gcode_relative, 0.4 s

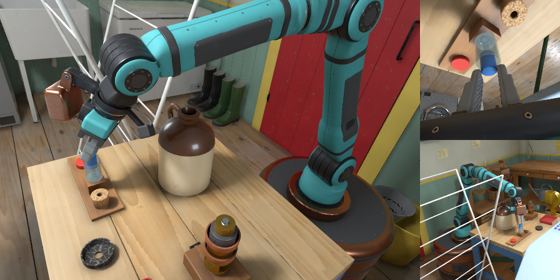R 911 -103 893, 36 -25 -90, 61 79 2, 22. Camera 975 408 1263, -49 -67 -56, -84 54 10

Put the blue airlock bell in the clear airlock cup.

G91 G1 X-0.1 Y-0.4 Z-3.0 A0.0 B0.0 C0.0 S19.2
